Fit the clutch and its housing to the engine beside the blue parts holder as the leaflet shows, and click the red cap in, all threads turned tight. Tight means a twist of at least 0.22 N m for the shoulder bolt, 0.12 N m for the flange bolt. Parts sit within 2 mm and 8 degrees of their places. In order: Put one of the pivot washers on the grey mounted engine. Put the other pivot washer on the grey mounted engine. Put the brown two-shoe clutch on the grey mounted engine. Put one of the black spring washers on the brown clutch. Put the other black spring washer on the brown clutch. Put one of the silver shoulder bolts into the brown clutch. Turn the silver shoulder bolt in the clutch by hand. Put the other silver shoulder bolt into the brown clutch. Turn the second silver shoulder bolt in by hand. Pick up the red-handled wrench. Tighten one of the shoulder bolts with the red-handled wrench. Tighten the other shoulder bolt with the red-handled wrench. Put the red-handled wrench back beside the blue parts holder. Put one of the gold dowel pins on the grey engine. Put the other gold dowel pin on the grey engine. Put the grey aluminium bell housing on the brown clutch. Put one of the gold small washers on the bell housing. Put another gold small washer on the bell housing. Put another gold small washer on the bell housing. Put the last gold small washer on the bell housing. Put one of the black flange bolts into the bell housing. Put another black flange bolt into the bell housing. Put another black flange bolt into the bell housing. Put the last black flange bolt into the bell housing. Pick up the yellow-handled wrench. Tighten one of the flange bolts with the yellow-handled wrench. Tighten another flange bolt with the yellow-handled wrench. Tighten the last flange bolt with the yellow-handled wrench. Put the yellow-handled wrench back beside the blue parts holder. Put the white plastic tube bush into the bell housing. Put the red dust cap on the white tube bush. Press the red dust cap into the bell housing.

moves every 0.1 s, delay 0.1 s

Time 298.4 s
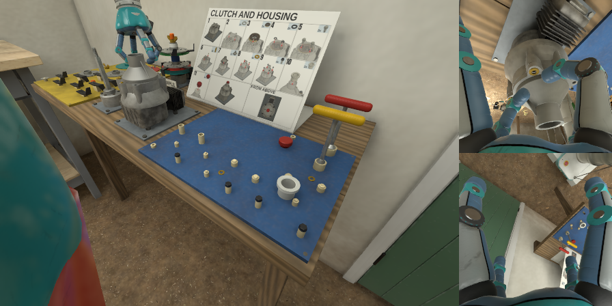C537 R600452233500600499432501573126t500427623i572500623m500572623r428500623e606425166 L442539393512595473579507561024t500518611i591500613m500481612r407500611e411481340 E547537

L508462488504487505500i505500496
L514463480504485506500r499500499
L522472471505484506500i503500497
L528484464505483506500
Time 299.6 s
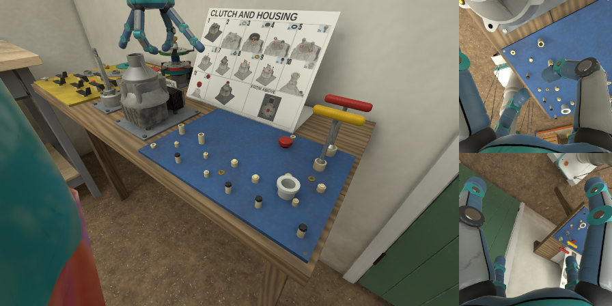C537 R600452233500600499432501573126t500427623i572500623m500572623r428500623e606425166 L466528362502600495529504596024t500518611i596500608m500481612r405500610e400460332 E547537

L535520454504487501500
L536521452502494500500
L536524452
L535527453
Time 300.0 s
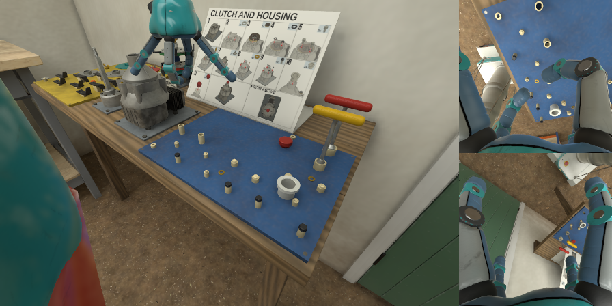C537 R600452233500600499432501573126t500427623i572500623m500572623r428500623e606425166 L481537342500600500514500599024t500518611i596500608m500481612r405500610e407474338 E547537

L532533457
L528538462
L520540472
L512538482
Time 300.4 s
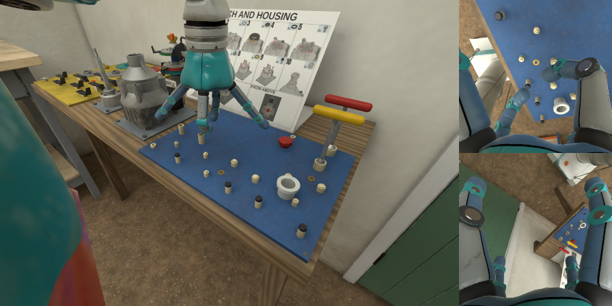C537 R600452233500600499432500573126t500427623i572500623m500572623r428500623e606425166 L494552325499600500515500599024t500518611i596500608m500481612r405500610e422494342 E547537

L505528490
L501517496
L500509499
L500505500
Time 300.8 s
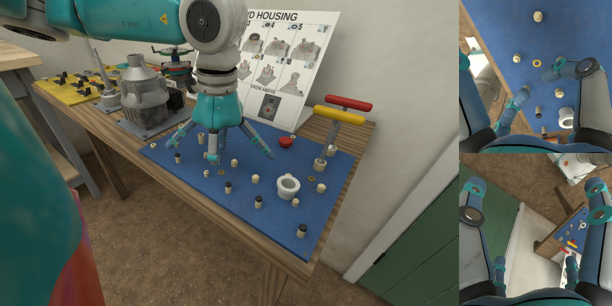C537 R600452233500600499432500573126t500427623i572500623m500572623r428500623e606425166 L496563321499600500514500599024t500518611i596500608m500481612r405500610e426504340 E547537

hold
hold
hold
L500505500
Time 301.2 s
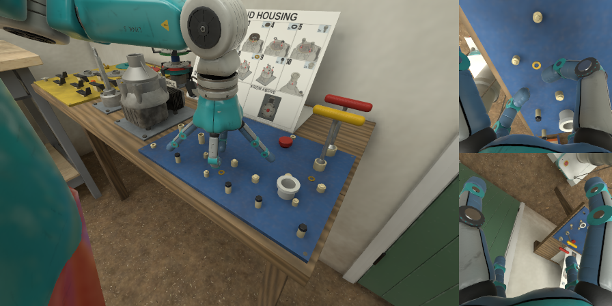C537 R600452233500600499432500573126t500427623i572500623m500572623r428500623e606425166 L497564321500600500514500599024t500518611i596500608m500481612r405500610e426505340 E547537

L500513500
L500520500
L500522500
L500517500
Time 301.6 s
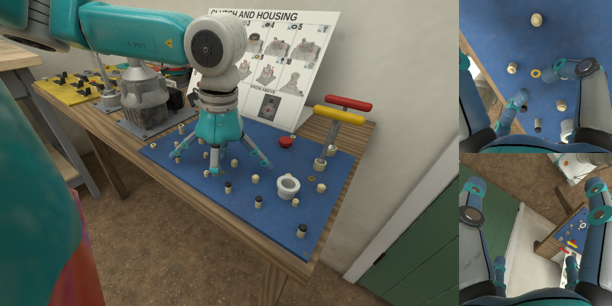C537 R600452233500600499432500573126t500427623i572500623m500572623r428500623e606425166 L497571321500600500514500599024t500518611i596500608m500481612r405500610e427508339 E547537

L499511500500500499500
hold
L499501500
hold
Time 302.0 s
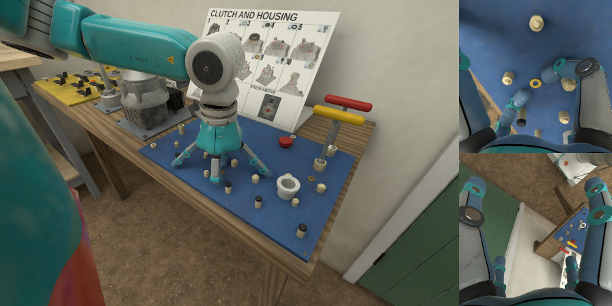C537 R600452233500600499432500573126t500427623i572500623m500572623r428500623e606425166 L497575321501600500514500599023t500518611i596500608m500482611r405500610e426510337 E547537

hold
Lt500496500m500504500r499500499
hold
Lt500496500m500504500
Lt500496501m500504501
Lm500504501
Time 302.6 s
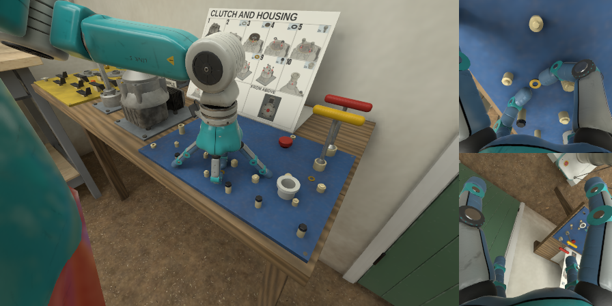C537 R600452233500600499432500573126t500427623i572500623m500572623r428500623e606425166 L497575321501600500514500599016t500514610i596500608m500485610r406500610e426510337 E547537

Lt500496501m500504501
Lt500496501m500504501
Lt500496501m500504501
Lt500499498i499500501m500503498
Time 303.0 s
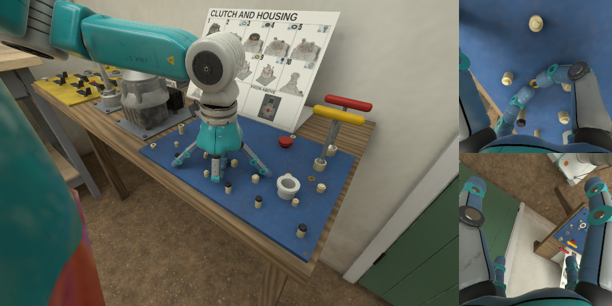C537 R600452233500600499432500573126t500427623i572500623m500572623r428500623e606425166 L497575322501600500514500599008t500510611i596500608m500489611r406500610e426510337 E547537

Lt500498497i496500504m500505496r501500501
Li495500504r503500502
Li495500504m500504497r504500503
Li495500504m500504498r504500503
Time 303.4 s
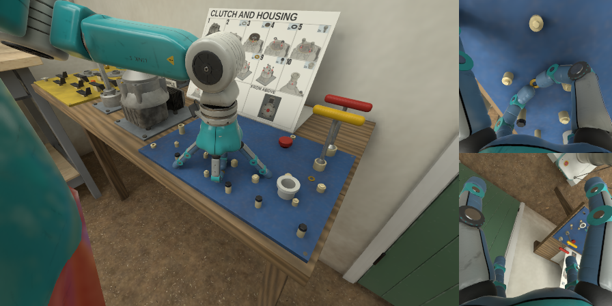C537 R600452233500600499432500573126t500427623i572500623m500572623r428500623e606425166 L497575321501600500514500599008t500510611i594500611m500489610r407500611e426510337 E547537

Li495500504r505500504
hold
L499496500
L499489500
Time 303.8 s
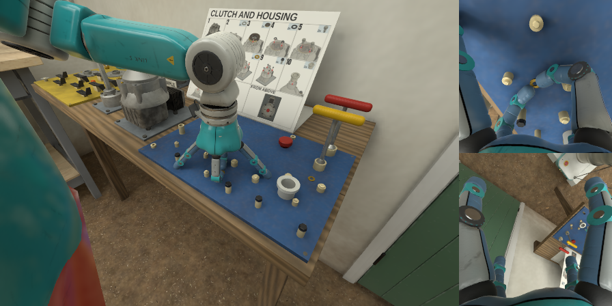C537 R600452233500600499432500573126t500427623i572500623m500572623r428500623e606425166 L497575321501600500514500599008t500510611i592500612m500489611r408500612e426510337 E547537

L494479505i495500503
L486470511
L476465520i497500502r502500501
L467463527i496500503
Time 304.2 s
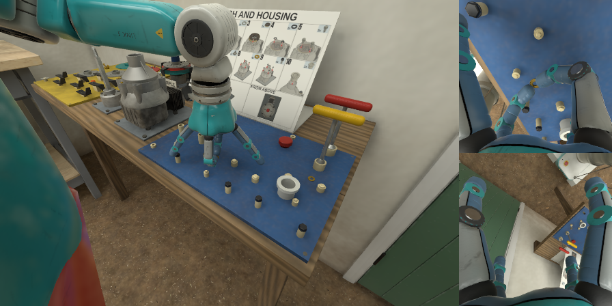C537 R600452233500600499432500573126t500427623i572500623m500572623r428500623e606425166 L493565325501600500514500599008t500510611i586500616m500489611r412500615e423505339 E547537

L464465529
L468471527i498500501r503500502
L474478521501502501500
L480483516501504501500
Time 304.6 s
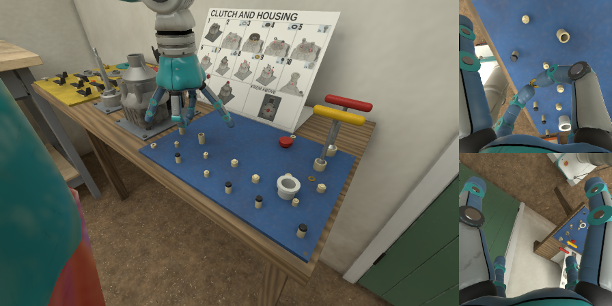C537 R600452233500600499432500573126t500427623i572500623m500572623r428500623e606425166 L479552337501600500514500599008t500510611i583500618m500489611r415500617e409485338 E547537

L482485514502507502500i499500500m500505497r502500501
L481485516504512503500
L481485516505515504500
L483486514505514503500
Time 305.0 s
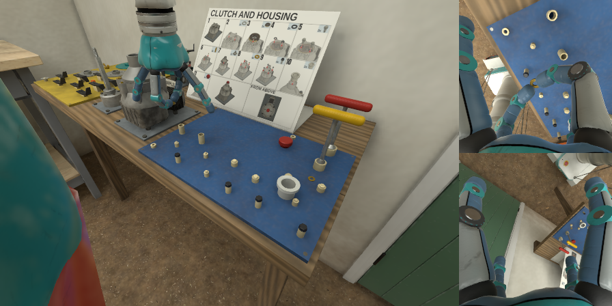C537 R600452233500600499432500573126t500427623i572500623m500572623r428500623e606425166 L471546344498600505528496596008t500510611i582500618m500489611r417500618e403474335 E547537

L482486514505514504500
L478484518505516505500
L473482523506520506500
L466481528507524508500
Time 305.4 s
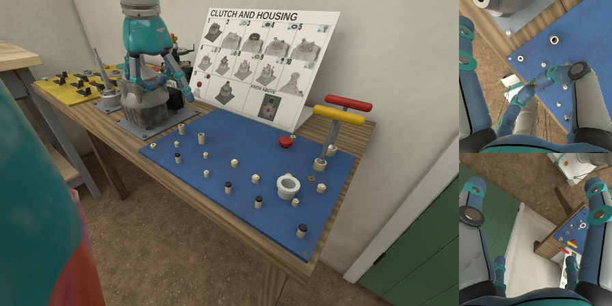C537 R600452233500600499432501573126t500427623i572500623m500572623r428500623e606425166 L462540351494599513549491586008t500510611i582500618m500489611r418500618e399462332 E547537

L466485528507524509500
L470494524506521509500
L479503517504516507500
L489509508503511505500
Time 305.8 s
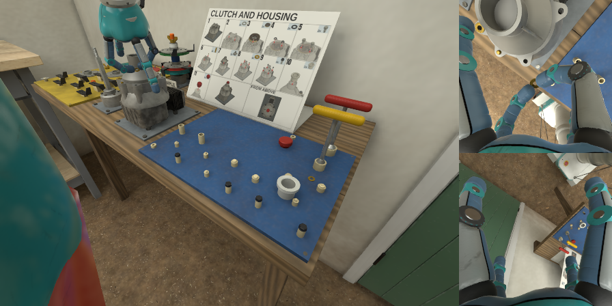C537 R600452233500600499432500573126t500427623i572500623m500572623r428500623e606425166 L449536363488596525576492565008t500510611i582500618m500489611r418500618e398447325 E547537

L496508503502506503500
L498505501501503501500
L499502500
hold
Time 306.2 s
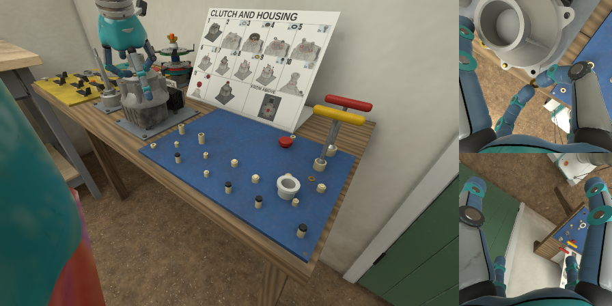C537 R600452233500600499432500573126t500427623i572500623m500572623r428500623e606425166 L447540364487595529581493558008t500510611i582500618m500489611r417500618e398448325 E547537

L500499499500500500500
L500499500
hold
L499501500
L497505501
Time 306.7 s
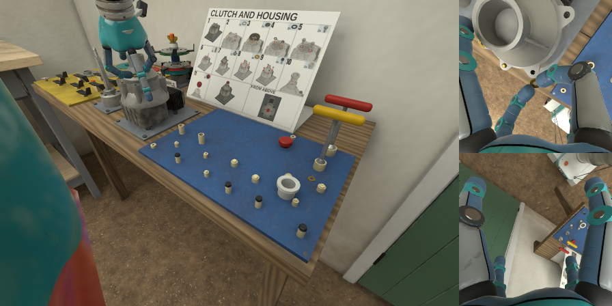C537 R600452233500600499432500573126t500427623i572500623m500572623r428500623e606425166 L447540364487595529581493558008t500510611i582500618m500489611r418500618e398449326 E547537

L495508502
L495510502
L496509502500501500500
L498507502
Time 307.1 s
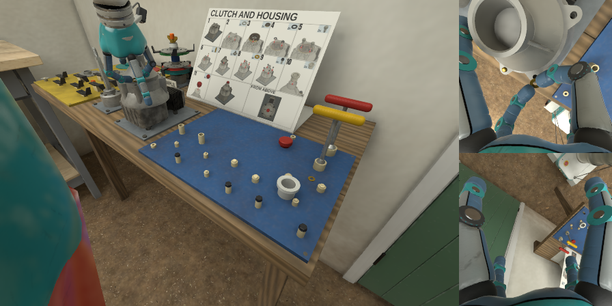C537 R600452233500600499432500573126t500427623i572500623m500572623r428500623e606425166 L446543365487595529581493558008t500510611i582500618m500489611r418500618e397450326 E547537

L499503501
hold
hold
hold
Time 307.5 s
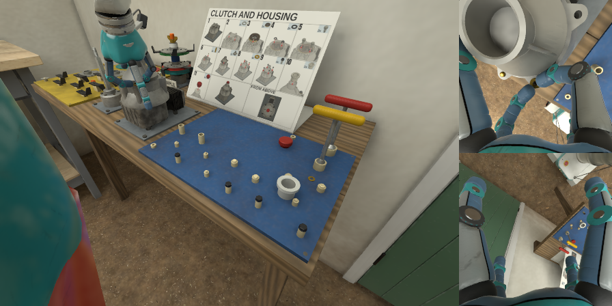C537 R600452233500600499432500573126t500427623i572500623m500572623r428500623e606425166 L445545366488595529582493557008t500510611i582500618m500490611r417500618e397452327 E547537

L500500500
hold
L500500500
hold
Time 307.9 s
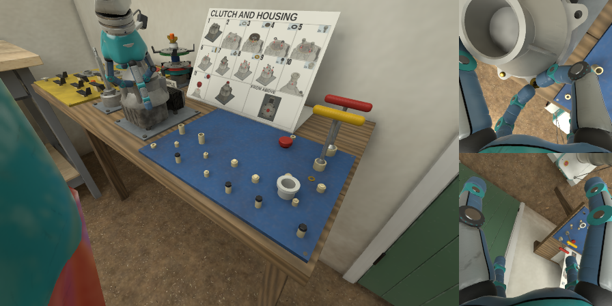C537 R600452233500600499432500573126t500427623i572500623m500572623r428500623e606425166 L445546366488595529582493557007t500510611i582500618m500490610r417500618e397452327 E547537

hold
Lt500499500m500502499
Lt500501500m500501500
Lt500502500m500498500
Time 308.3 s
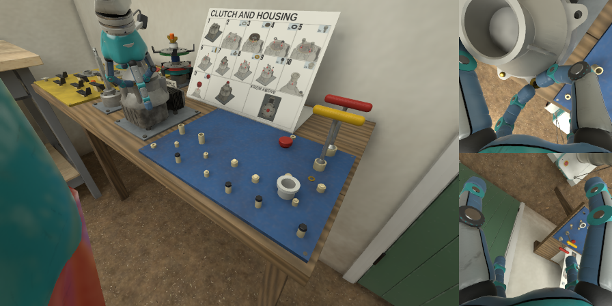C537 R600452233500600499432500573126t500427623i572500623m500572623r428500623e606425166 L445546366488595529582493557007t500510611i582500618m500490610r417500618e397452327 E547537

Lt500503500m500497500
hold
hold
Lm500498501
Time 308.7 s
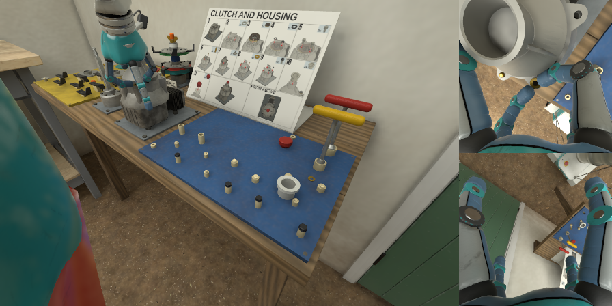C537 R600452233500600499432500573126t500427623i572500623m500572623r428500623e606425166 L445546366488595529582493557012t500513610i582500618m500488610r417500618e397452327 E547537

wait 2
L500495498t500501501
L500491497
L501486497i505500497r496500497
L501483497i508500495r491500494
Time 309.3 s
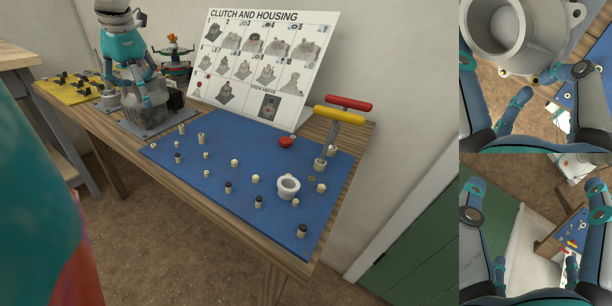C537 R600452233500600499432501573126t500427623i572500623m500572623r428500623e606425166 L445544365488595529582493557014t500514611i582500618m500487610r417500618e397451326 E547537

L501484498i509500494m500499501r490500493
L500488499i508500495r492500494
Li506500495r494500495
Li505500496
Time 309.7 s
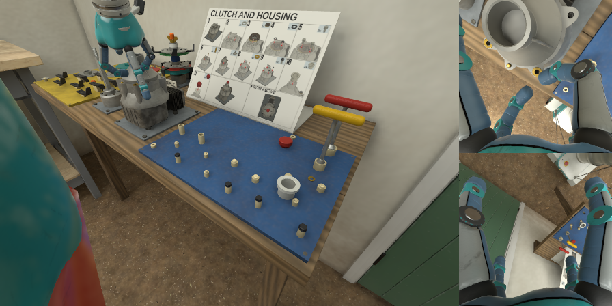C537 R600452233500600499432500573126t500427623i572500623m500572623r428500623e606425166 L446538365488595529582493557014t500514611i591500613m500486611r408500612e398446324 E547537

L500499500
Li503500497
hold
Lt500495503i493500505m500502502r505500504
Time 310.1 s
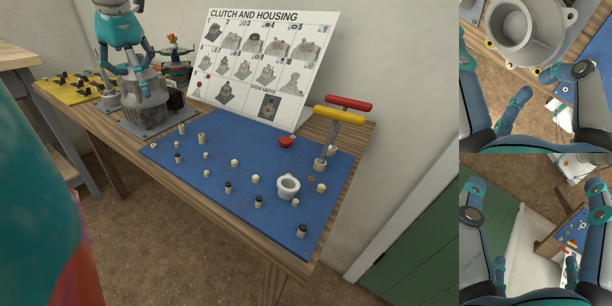C537 R600452233500600499432500573126t500427623i572500623m500572623r428500623e606425166 L446538365488595529582493557015t500514611i594500610m500486611r405500609e398446324 E547537

Lt500482505i471500517m500496513r532500519
Lt500469501i449500520m500496517r559500523
Lt500469495i437500513m500495515r566500516
Lt500478492i456500505m500501506r548500506
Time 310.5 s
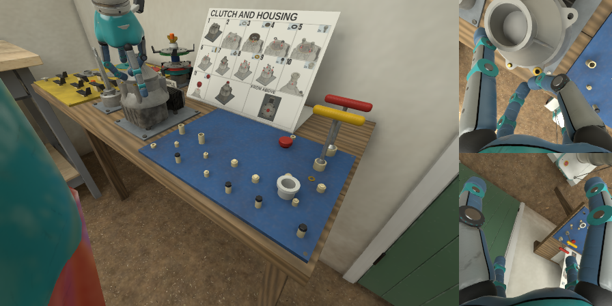C537 R600452233500600499432500573126t500427623i572500623m500572623r428500623e606425166 L446538365488595529582493557000t500491617i557500630m500481626r441500629e398446324 E547537

Lt500491495i473500499
L501500500500500500500t500498498i495500500m500503500
Lt500501500i496500498m500507497r510500496
Lt500503502i496500489m500510487r510500487
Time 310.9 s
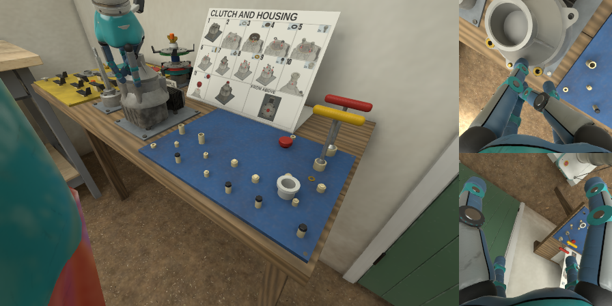C537 R600452233500600499432500573126t500427623i572500623m500572623r428500623e606425166 L446538365487595529581493558000t500481614i521500632m500476631r477500631e398446324 E547537

Lt500515509i495500472m500507472r507500472
Lt500515508i499500464m500503466r496500466
Lt500519510i505500472m500504468r491500474
Lt500509504i507500485r493500486
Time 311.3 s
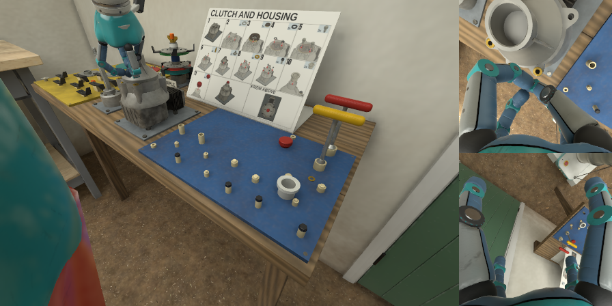C537 R600452233500600499432500573126t500427623i572500623m500572623r428500623e606425166 L446538365487595529581493558000t500494621i513500600m500483604r486500600e398446324 E547537

Lt500504501i504500495m500497493
Li503500498m500498498r498500498
L501499499
L506500496500499500500
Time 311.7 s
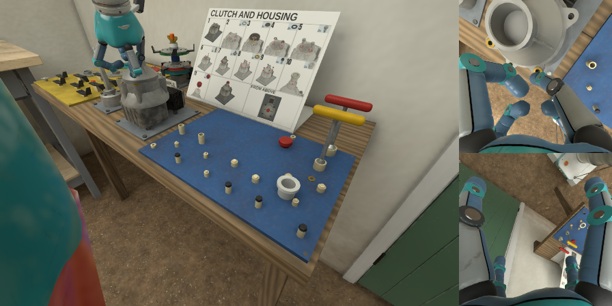C537 R600452233500600499432500573126t500427623i572500623m500572623r428500623e606425166 L446538365487595529581493558006t500500623i519500591m500481591r481500591e398446324 E547537

L513502493501498500500
L523505488502497499500
L533508483503496499500
L541510479503494499500e514559525
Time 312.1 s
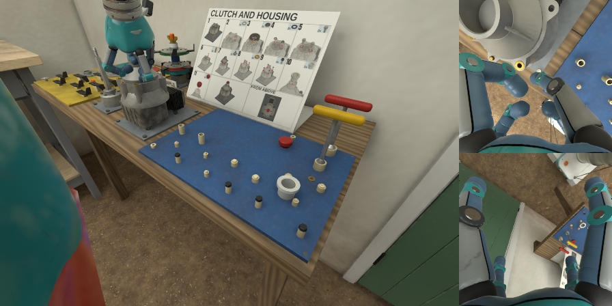C537 R600452233500600499432500573126t500427623i572500623m500572623r428500623e606425166 L453540361487594530579492560006t500500623i519500591m500481591r480500591e398453328 E547537

L544510477503493499500e523564526
L540508480503494500500e528555521
L532507483503496500500
L526505486502496500500
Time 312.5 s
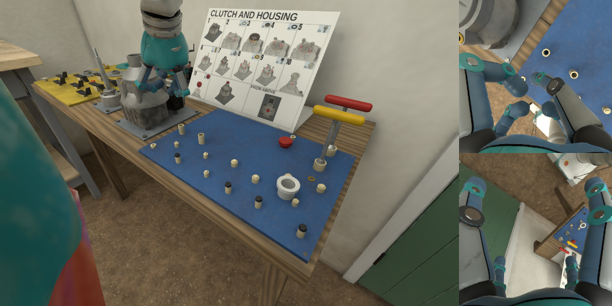C537 R600452233500600499432500573126t500427623i572500623m500572623r428500623e606425166 L471544352484593533574489566006t500500623i519500591m500481591r480500591e406478337 E547537

L525505486502496499500
L531507484502496499500
L540510479503495499500e547526511
L548512474503493499500e562516512
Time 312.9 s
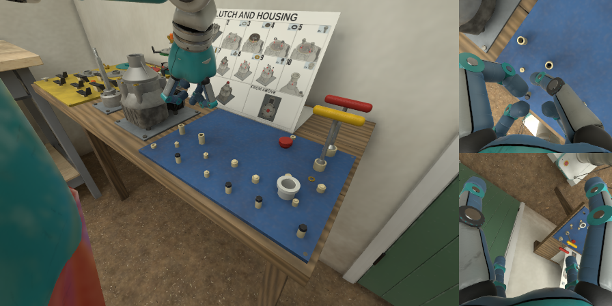C537 R600452233500600499432501573126t500427623i572500623m500572623r428500623e607425166 L484548346483592535570486570006t500500623i519500591m500481591r480500591e419492342 E547537

L553512473504493499500e570506510
L551511474504494499500e569500505
L545510477503494498500e560495501
L535507481502495498500e548495497
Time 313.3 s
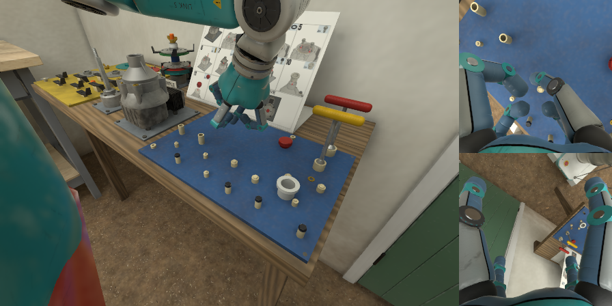C537 R600452233500600499432501573126t500427623i572500623m500572623r428500623e606425166 L505553335480590539563481576006t500500623i519500591m500481591r480500591e447496346 E547537

L527505485502496499500e538494496
L525505486502497499500e536493494
L528506484502497499500e539491492
L536508481502496499500e547491486
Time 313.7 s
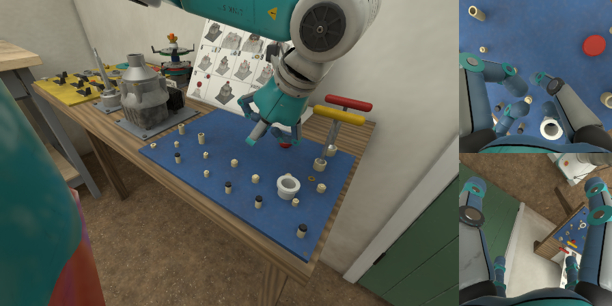C537 R600452233500600499432501573126t500427623i572500623m500572623r428500623e606425166 L518556328479589541558478578006t500500623i519500591m500481591r480500591e466493344 E547537

L543509478503494499500e553493479
L543509477503494498500e551496474
L537508480503495498500
L526505486502497499500
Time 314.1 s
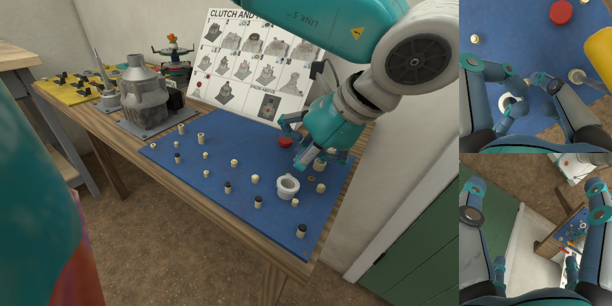C537 R600452233500600499432500573126t500427623i572500623m500572623r428500623e606425166 L535560320477587543551473582006t500500623i519500591m500481591r480500591e487490336 E547537

L515503491
L508501495501499499500
L504500497
hold
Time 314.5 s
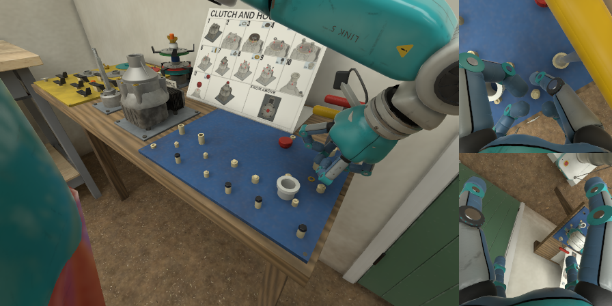C537 R600452233500600499432501573126t500427623i572500623m500572623r428500623e606425166 L542562316476587544548471583006t500500623i519500591m500481591r480500591e495492329 E547537

hold
hold
L499505500
L498512500
L498518500
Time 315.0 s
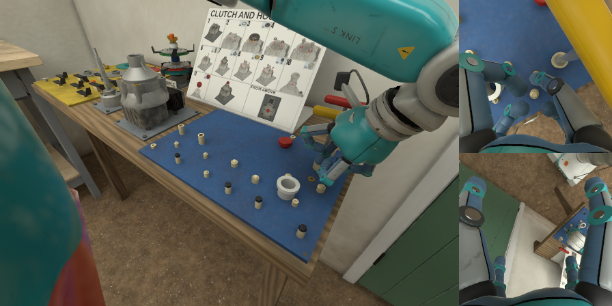C537 R600452233500600499432500573126t500427623i572500623m500572623r428500623e606425166 L542563316476587544548471583006t500500623i519500591m500481591r480500591e495493329 E547537

L498521501
L499517501
L499510500
L499504499500501500500
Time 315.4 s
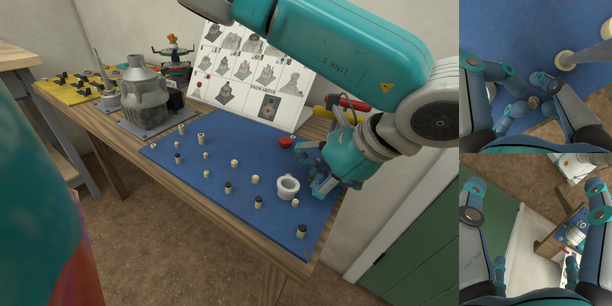C537 R600452233500600499432500573126t500427623i572500623m500572623r428500623e606425166 L542571317476587544548471583006t500500623i519500591m500481591r480500591e495497327 E547537

hold
hold
hold
L498503498
L497503496
